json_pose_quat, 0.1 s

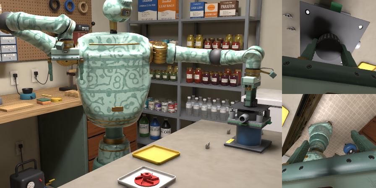R 362 -242 332, 0 0 -100, 0 -100 0, 110. L 438 567 202, 0 -1 -100, 67 -75 1, 58. Base. Camera 1692 -227 493, -96 22 -18, 22 98 0
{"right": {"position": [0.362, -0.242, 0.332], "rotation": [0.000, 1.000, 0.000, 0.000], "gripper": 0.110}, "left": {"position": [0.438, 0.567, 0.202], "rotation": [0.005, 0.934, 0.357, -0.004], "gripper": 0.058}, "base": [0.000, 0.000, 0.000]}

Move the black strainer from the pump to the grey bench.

{"left": {"position": [0.433, 0.559, 0.223], "rotation": [0.005, 0.934, 0.357, -0.005], "gripper": 0.046}}
